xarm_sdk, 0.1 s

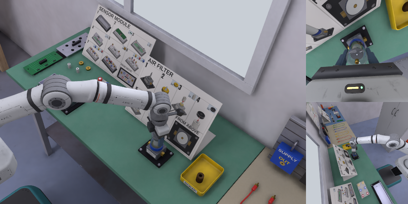R 645 -434 115, 0 0 -100, -37 -93 0, 55. Camera 16 -963 1266, 49 45 -75, 71 -70 5
arm.set_servo_cartesian([644.6, -433.7, 114.9, -179.9, -0.3, -21.5])
arm.set_gripper_position(428)

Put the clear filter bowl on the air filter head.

arm.set_servo_cartesian([644.9, -434.0, 113.7, -179.5, 0.5, -22.9])
arm.set_gripper_position(353)
